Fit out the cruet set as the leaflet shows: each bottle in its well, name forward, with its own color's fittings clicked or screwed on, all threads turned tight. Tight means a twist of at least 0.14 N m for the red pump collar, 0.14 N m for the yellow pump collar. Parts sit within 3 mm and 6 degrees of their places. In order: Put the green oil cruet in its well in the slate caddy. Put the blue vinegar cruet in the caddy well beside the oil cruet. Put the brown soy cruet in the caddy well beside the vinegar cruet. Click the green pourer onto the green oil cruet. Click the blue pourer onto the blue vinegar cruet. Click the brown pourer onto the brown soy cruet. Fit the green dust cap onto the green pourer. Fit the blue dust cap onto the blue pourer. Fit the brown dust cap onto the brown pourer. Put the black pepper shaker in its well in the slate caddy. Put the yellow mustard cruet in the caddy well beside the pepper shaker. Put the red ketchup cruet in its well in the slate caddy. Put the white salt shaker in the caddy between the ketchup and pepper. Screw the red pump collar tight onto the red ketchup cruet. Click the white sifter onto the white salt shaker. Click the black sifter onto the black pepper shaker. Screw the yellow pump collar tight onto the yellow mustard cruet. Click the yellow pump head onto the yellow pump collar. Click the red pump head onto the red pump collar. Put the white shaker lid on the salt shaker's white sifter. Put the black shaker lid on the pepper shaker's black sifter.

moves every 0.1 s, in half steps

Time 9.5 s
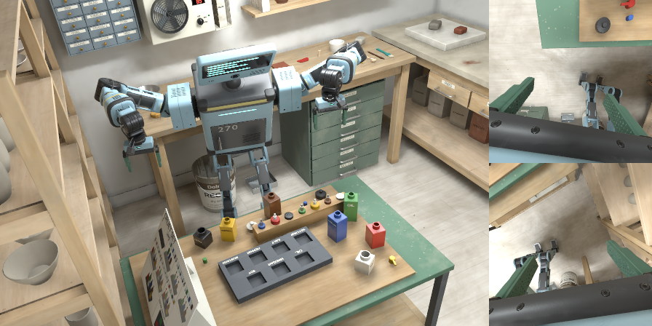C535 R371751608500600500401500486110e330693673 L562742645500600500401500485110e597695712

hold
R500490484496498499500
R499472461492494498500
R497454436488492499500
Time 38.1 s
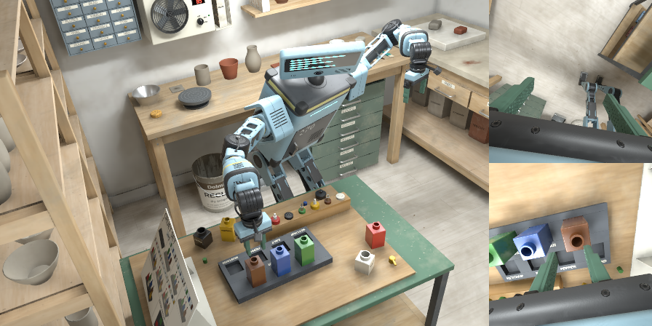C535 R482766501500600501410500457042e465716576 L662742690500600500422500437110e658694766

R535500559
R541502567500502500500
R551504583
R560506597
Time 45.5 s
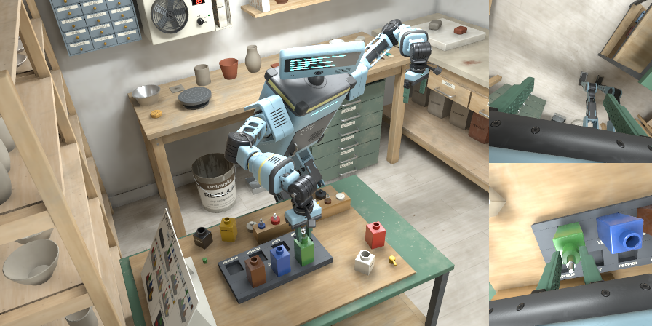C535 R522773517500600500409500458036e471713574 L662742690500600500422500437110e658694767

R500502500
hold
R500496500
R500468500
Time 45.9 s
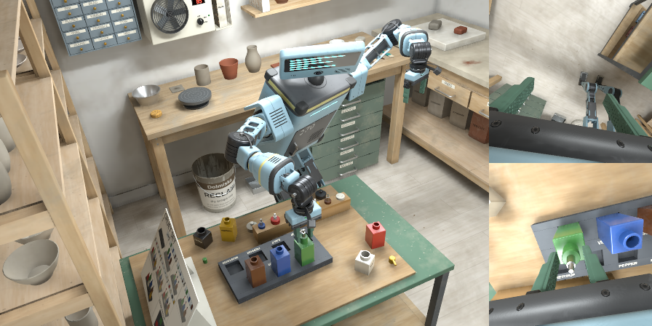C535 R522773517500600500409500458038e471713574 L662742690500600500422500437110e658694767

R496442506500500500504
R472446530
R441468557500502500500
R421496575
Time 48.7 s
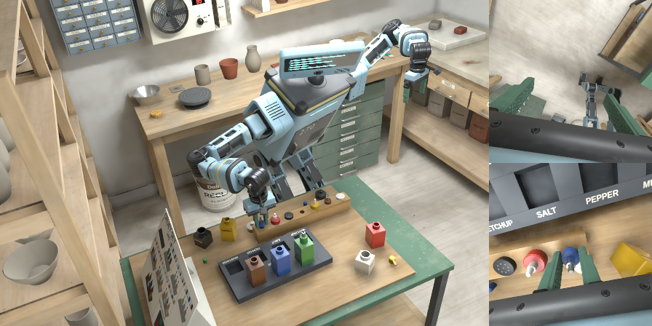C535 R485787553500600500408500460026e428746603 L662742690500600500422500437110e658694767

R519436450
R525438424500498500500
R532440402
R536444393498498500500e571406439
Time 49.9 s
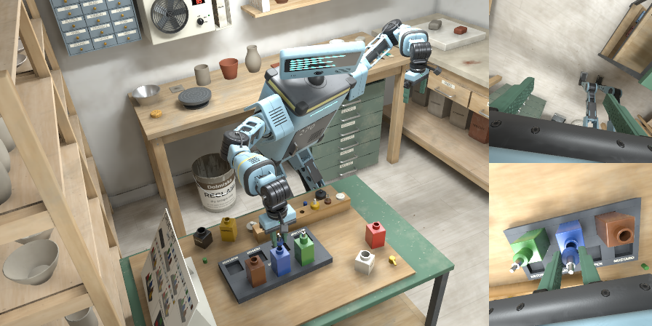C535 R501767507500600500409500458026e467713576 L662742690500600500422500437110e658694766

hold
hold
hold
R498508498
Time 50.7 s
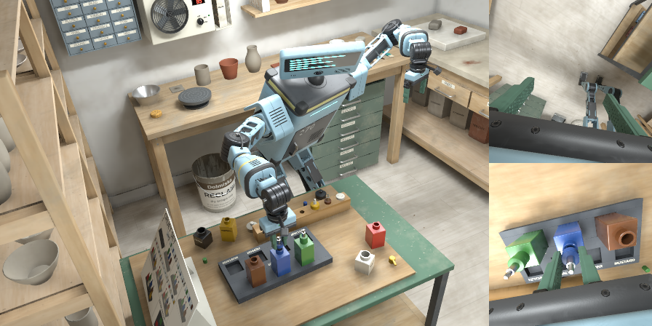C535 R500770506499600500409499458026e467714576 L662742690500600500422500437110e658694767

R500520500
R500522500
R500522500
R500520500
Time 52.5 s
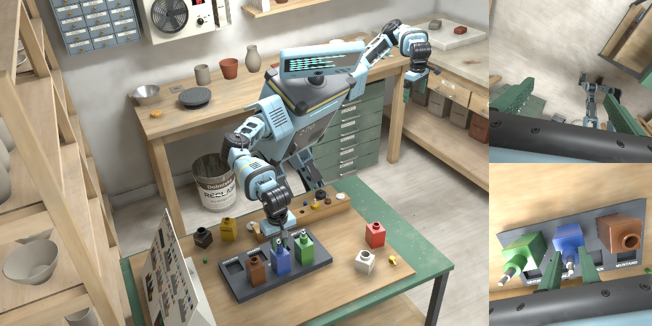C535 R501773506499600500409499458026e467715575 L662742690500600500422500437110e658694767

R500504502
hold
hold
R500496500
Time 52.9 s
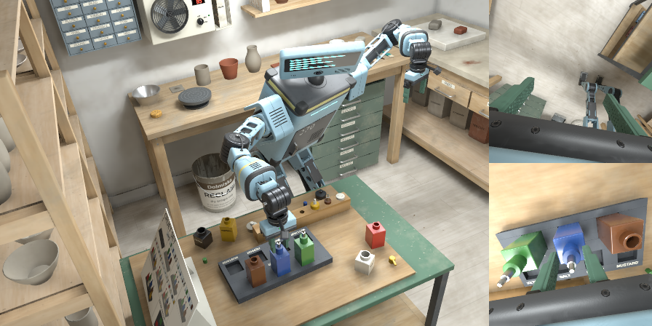C535 R501773507499600500409499458038e467715575 L662742690500600500422500437110e658694767

R500468500
R502436502500500500504
R516422522
R531430545498500498500
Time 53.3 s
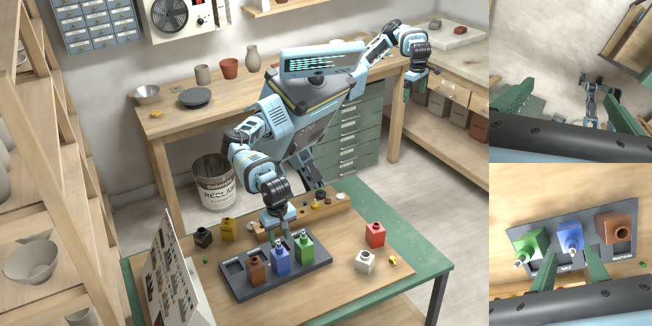C535 R502762508500600500409500458042e467711577 L662742690500600500422500437110e658694767

R547464569496500498500e456494521
R559498585494502498500
R564516595494502498500
R570520601496500496500
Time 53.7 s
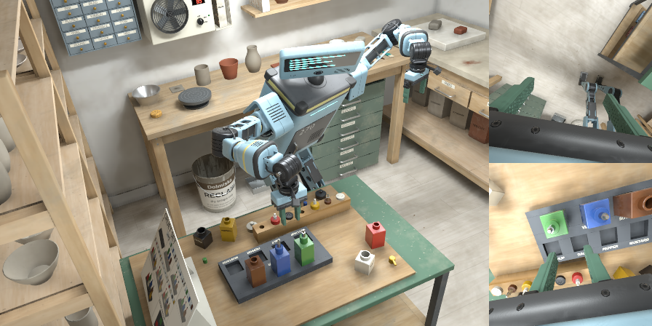C535 R513759526501600495409499459042e457711581 L661742690500600500422500437110e658694767

R574520603496500496500
R572522603494502496500
R572526605494502496500
R572526603496500496500e516492494
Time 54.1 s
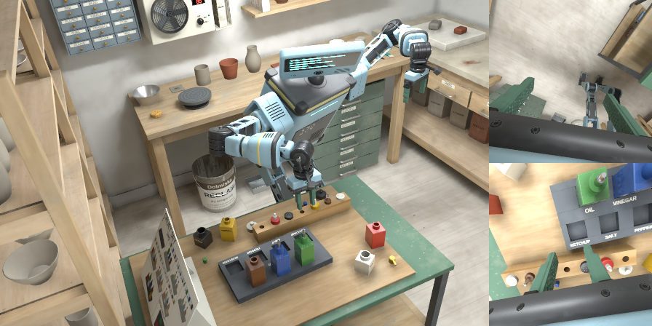C535 R529763548503599490409499459042e455710582 L662742690500600500422500437110e658694767

R574528603496500496500e530486488
R574534603496502496500e542480485
R572536601494502496500e556474483
R570540599494500496500
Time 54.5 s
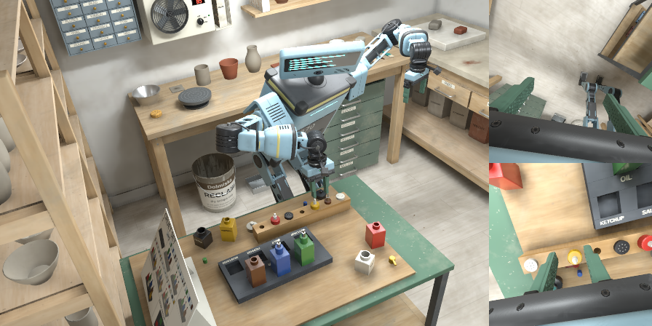C535 R544770570505599486408499460042e464706579 L662742690500600500422500437110e658694766

R555544577
R535546549500500498500
R516534524
R506514508
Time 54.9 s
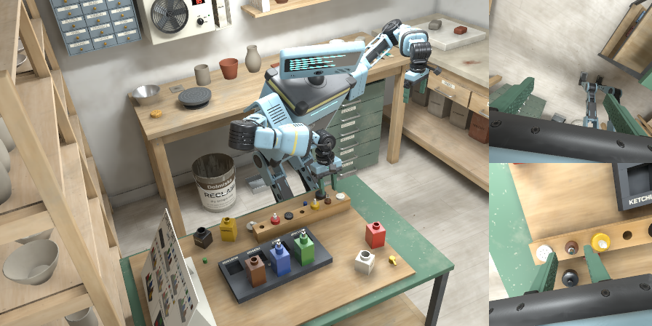C535 R551778582506599484408500460042e475703577 L662742690500600500422500437110e658694766

hold
R500502500
hold
R498514500
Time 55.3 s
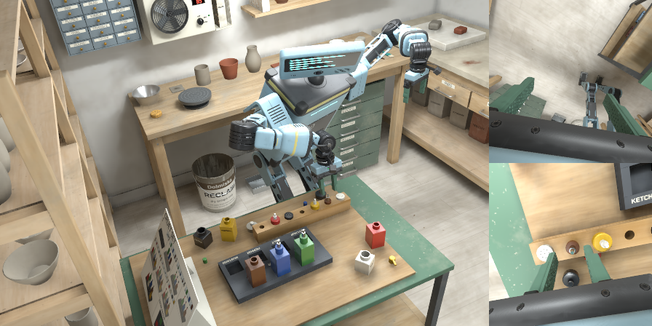C535 R552779582507599484408500460042e475703577 L662742690500600500422500437110e658694767

R496532500
R496544500
R498544500498500500500
R500542500
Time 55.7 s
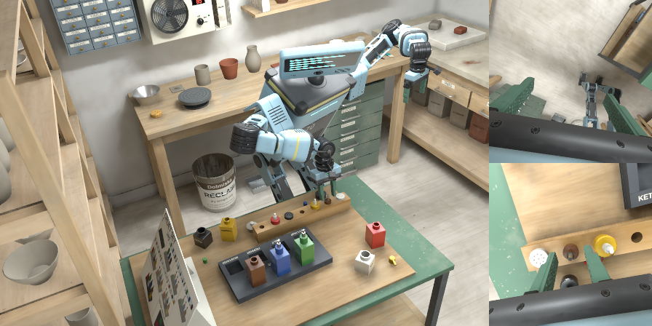C535 R551787582507599484408500460042e477705575 L662742690500600500422500437110e658694767

R500538500500500500460
R500524498500500500460e502520492
R500508498500500498460e500512498
hold
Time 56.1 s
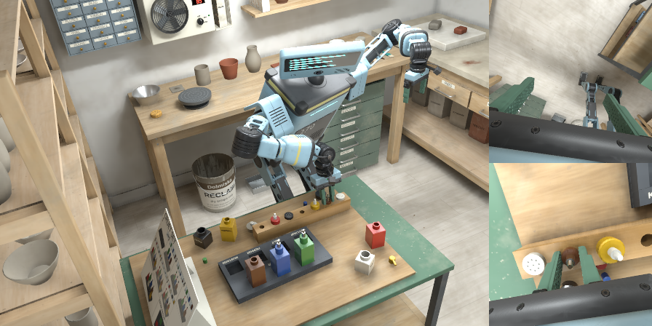C535 R551792582507598484408500460026e478708574 L662742690500600500422500437110e658694767

R500500500500500500500
R500480500
R500454500
R498436498
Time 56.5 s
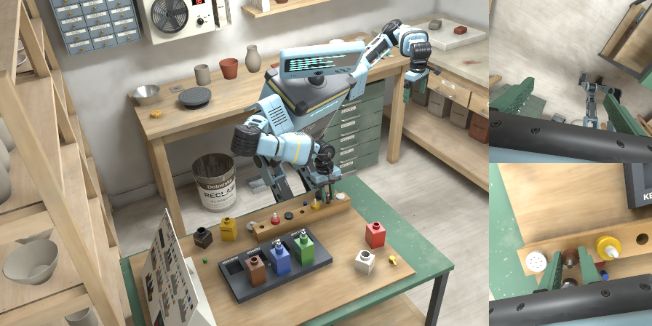C535 R551787582507598484408500460026e477706575 L662742690500600500422500437110e658694767

R492432494
R472442472500504500500
R451454443500506500500e430520517
R431462421502506500500
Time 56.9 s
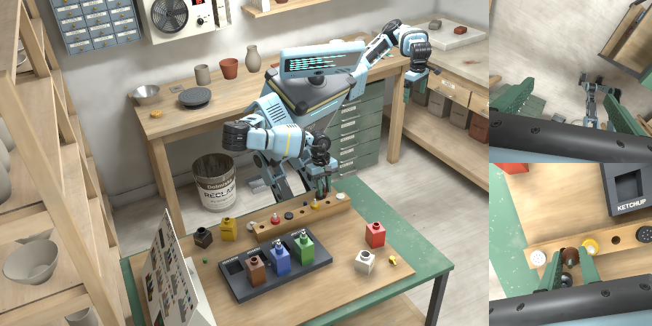C535 R546775576507598484407501462026e466705579 L662742690500600500422500437110e658694767

R421468409500506502500
R418472405500508502500
R418474405500508502500
R416476405500508502500
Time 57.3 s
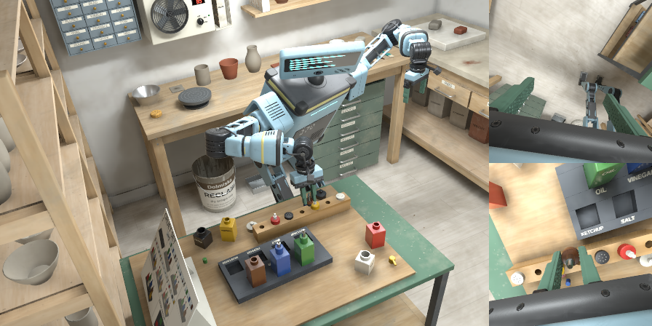C535 R529768556507599484406501467026e451713584 L662742690500600500422500437110e658694767

R414480403498508502500
R416482401498508502500e474530512
R416482403498508502500
R416484403500508502500
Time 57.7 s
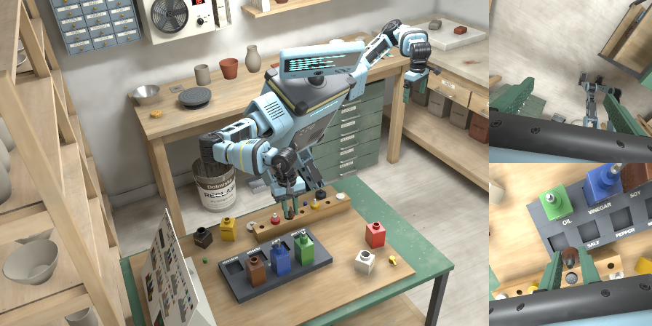C535 R511764535505599484404501472026e445719587 L661742690500600500422500437110e658695767

R416486401498508500500
R416492403498508502500
R418494403498508502500
R420498401498508502500
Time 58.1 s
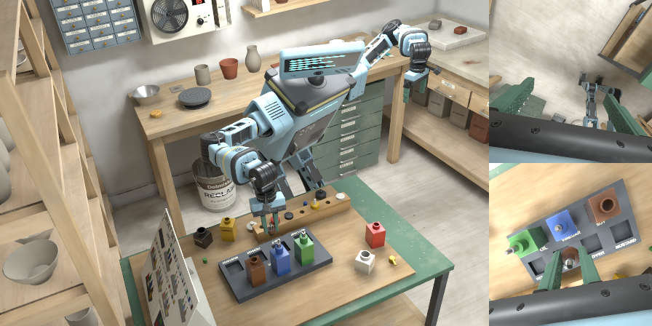C535 R493762514505599484403501478026e447718586 L661742690500600500422500437110e658695767

R420506403498508502500
R437518425498506502500
R459528449496504502500
R480522474
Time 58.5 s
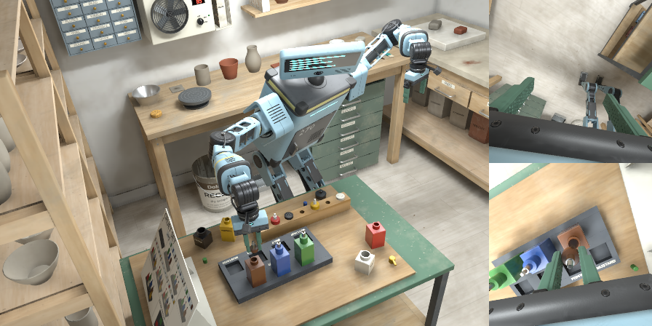C535 R479765498504599484402501482026e455716581 L662742690500600500422500437110e658695766

R494510490
hold
hold
R502508498
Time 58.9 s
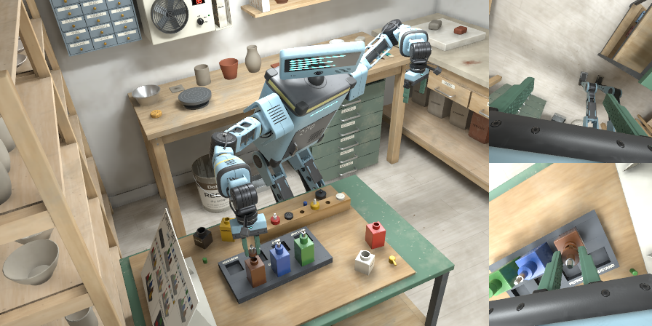C535 R479767497503598483402500482026e456716580 L662742690500600500422500437110e658695767

R504516496
R504518498
R502518500
R500522500
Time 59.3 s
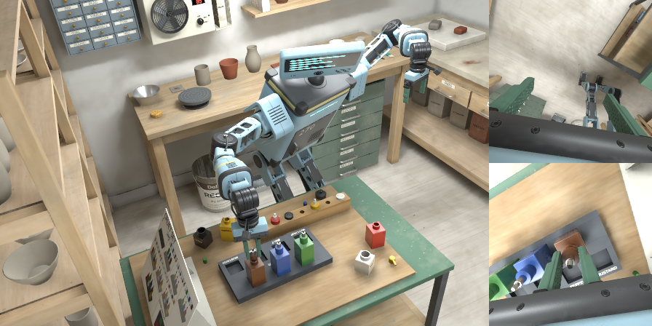C535 R479770496503598483402500482026e456717580 L662742690500600500422500437110e658695766

R500526500
R500528500
R500524500
R500524498
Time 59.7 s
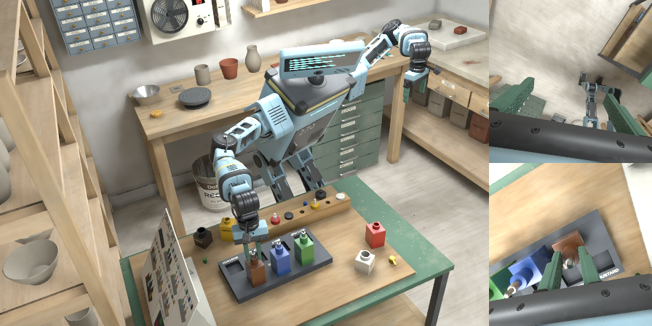C535 R479773496503598482402500482026e456718580 L662742691500600500422500437110e658694766

hold
hold
R500514498
R500506498
R500496498502500500500
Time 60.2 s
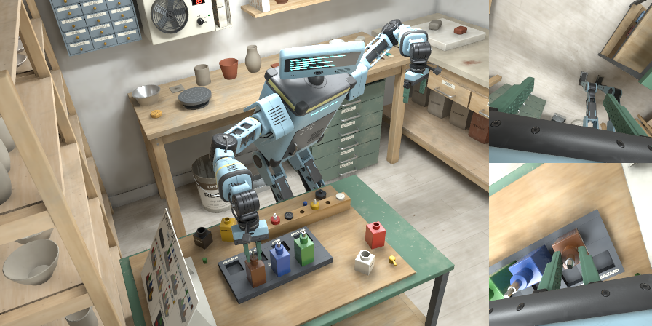C535 R479773496503598482402500482026e456718580 L662742690500600500422500437110e658695767

R500490500
R502488500
hold
hold
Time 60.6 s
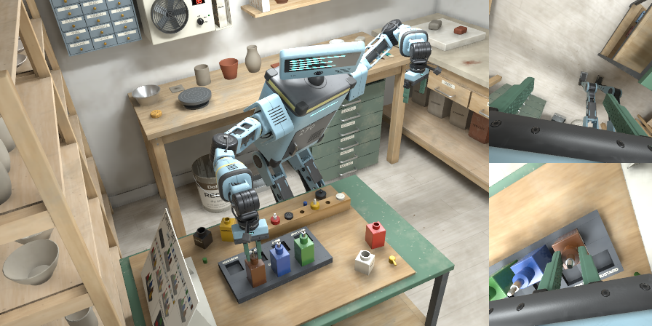C535 R479772496503598483402500482026e456717580 L662742690500600500422500437110e658695767

hold
R500502500
R500506502500500500512
R500506502
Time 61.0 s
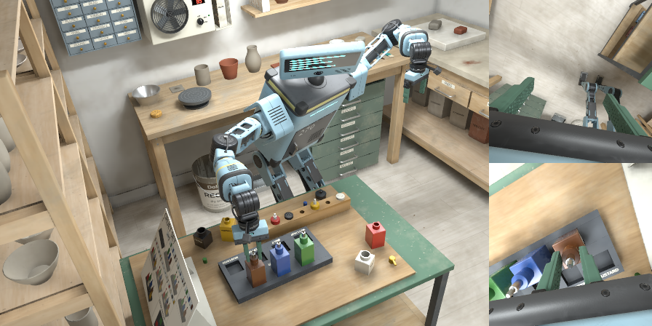C535 R479773496503598483402500482036e456718580 L662742690500600500422500437110e658695767

hold
hold
R500496500
R500472500
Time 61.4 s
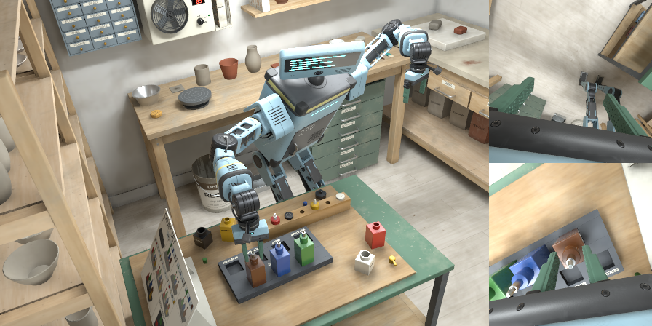C535 R479772496503598483402500482038e456718580 L662742690500600500422500437110e658695766

R498444502500502500492
R482430512502514500500
R462436523504530500500
R435478537508550500500e460510523
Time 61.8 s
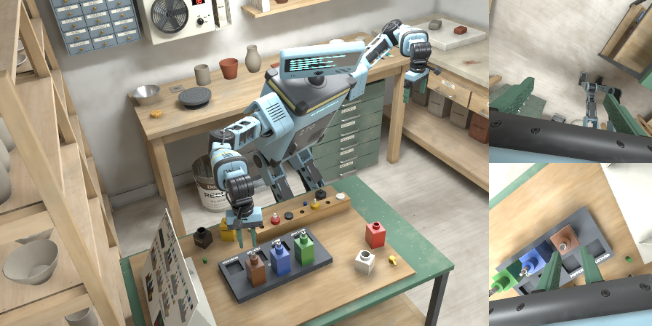C535 R474758500500599484400500498030e455714582 L662742690500600500422500437110e658695767

R415524551510566500500
R409554553510568500500
R413564553508566498500
R419568553508564496500
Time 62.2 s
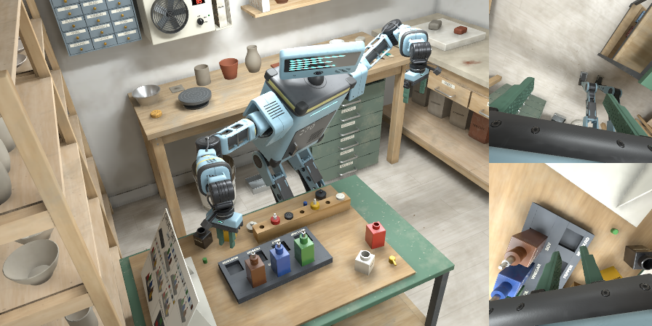C535 R455770511496600492411500546030e441724589 L661742690500600500422500437110e658695767

R421570553508564496500
R421572551508564496500
R423572549506562494500
R429572545506556494500
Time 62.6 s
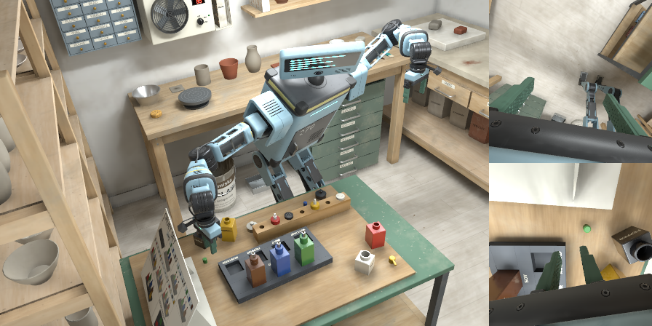C535 R438785521498600498442501582030e432740597 L662742690500600500422500437110e658695767

R439570539504548496500e479550532
R460562525502532498500e486530526
R480552514502516500500
R494530504500506500500
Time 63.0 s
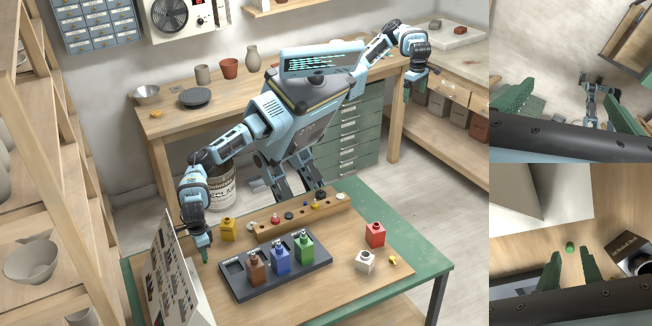C535 R431798526500600501460499592030e429748603 L662742690500600500422500437110e658694767

R498510502500502500500
hold
hold
R502514496
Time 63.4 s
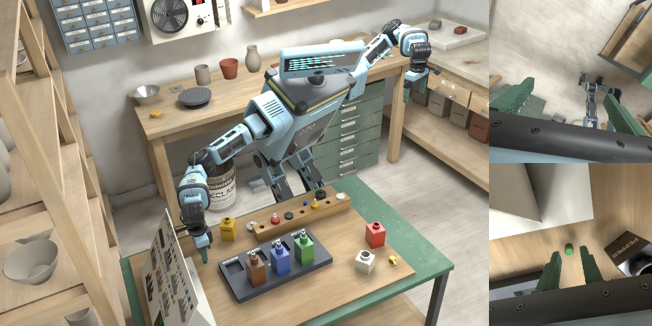C535 R431798526500600500461500592030e429748603 L662742690500600500422500437110e658694767

R504528496
R502532498
R500526500500498500470
R500516500
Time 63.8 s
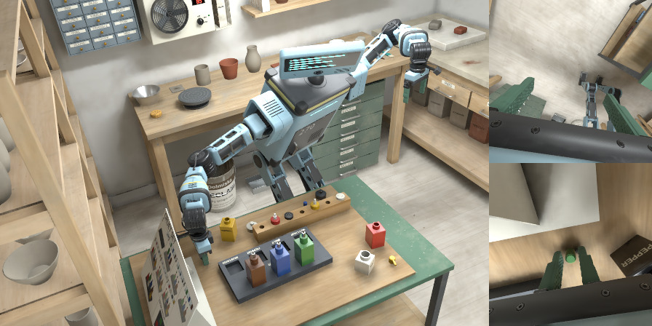C535 R431804526500600501460499592017e429749603 L662742690500600500422500437110e658694767

hold
hold
R500496500
R500472500
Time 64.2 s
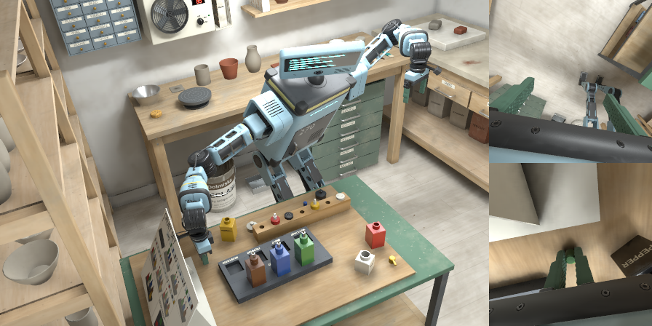C535 R431804526500600501460499592014e429749603 L662742690500600500422500437110e658694767

R504444498
R514428498
R530422496
R562430493
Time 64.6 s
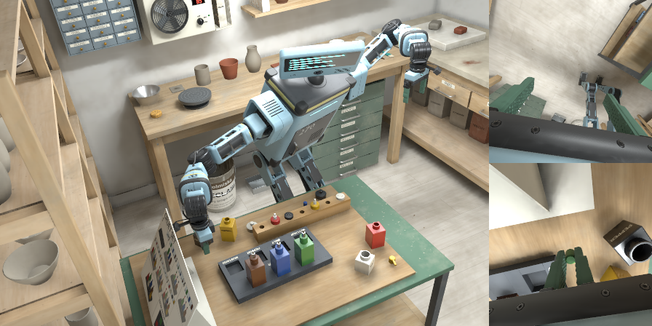C535 R436788525500600500460500592014e430746601 L661742690500600500422500437110e658694767

R590438489500500500500
R604444488
R606446488
R608450488500498498500
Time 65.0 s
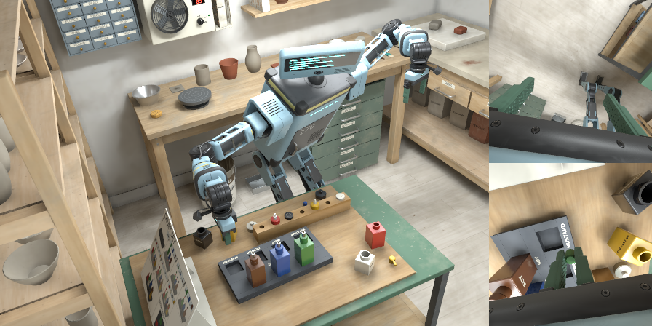C535 R458776523499600500460500592014e433736596 L662742690500600500422500437110e658694767

R610452488
R612456488e543434465
R612456488e551436465
R614460488500498498500e561440461
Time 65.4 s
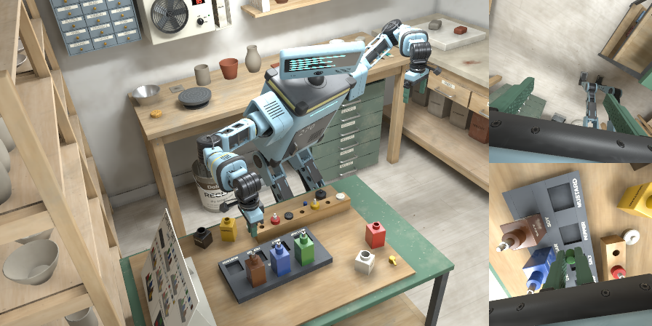C535 R482767521500600500459499591014e442722588 L662742690500600500422500437110e658695766

R614460486
R616466488
R616466488498498500500
R614470488
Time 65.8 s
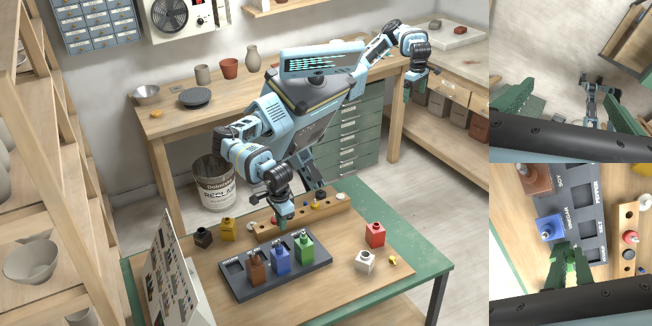C535 R507759518499600500458499591014e459710581 L662742690500600500422500437110e658694766

R608476488
R582498491
R552516495
R522516496
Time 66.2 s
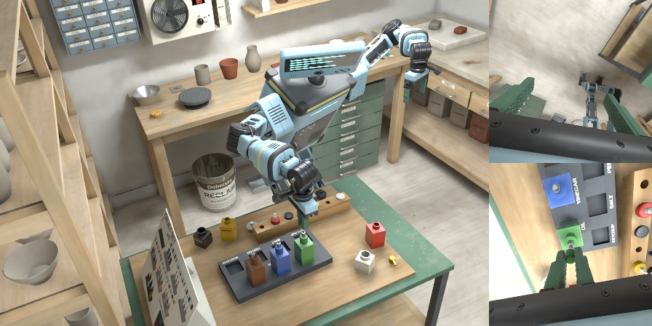C535 R522760517499600500458499591014e473705576 L662742690500600500422500437110e658694766

hold
R500500500
hold
hold
R496506502
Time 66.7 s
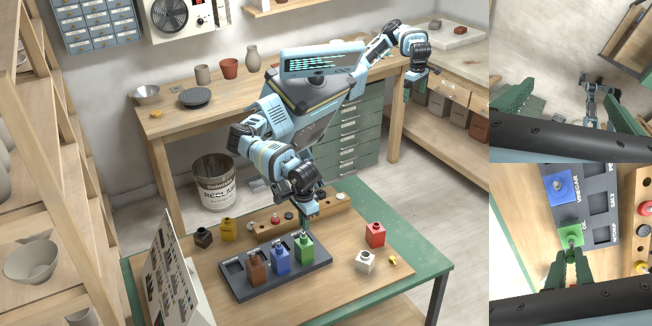C535 R522760517500600500458500591014e474706576 L662742690500600500422500437110e658694767

R494512502
R494516502500500498500
R498516500
R498518500
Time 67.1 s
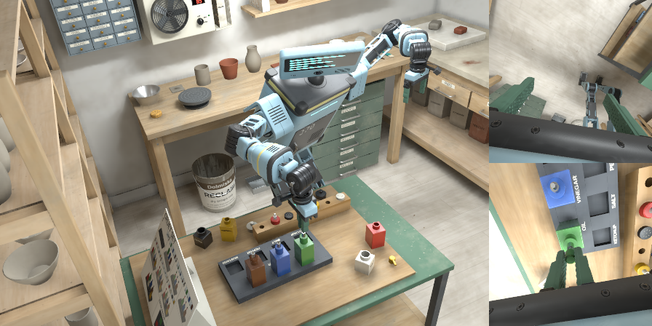C535 R522763517501600500458500591014e472707576 L661742690500600500422500437110e658694767

R500522500
R500522500
R500520500
R500516500
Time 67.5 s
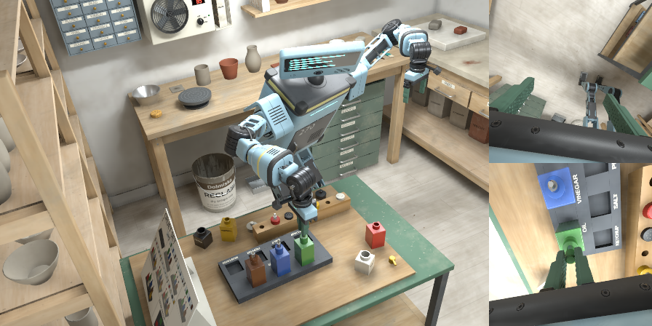C535 R521766517501600500458500591014e472708576 L661742690500600500422500437110e658694766

hold
hold
R500502500
R500490500
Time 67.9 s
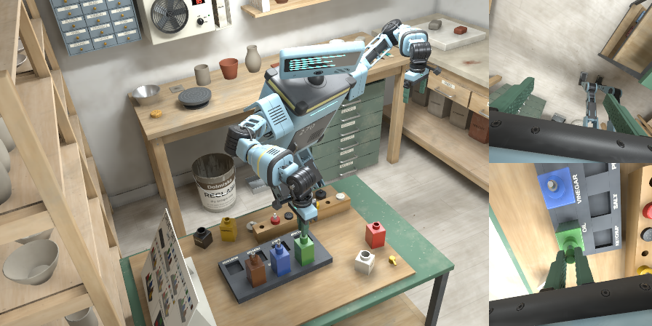C535 R521766517500600500458500591014e472708576 L662742690500600500422500437110e658694767

R500488500
R500488500
hold
hold
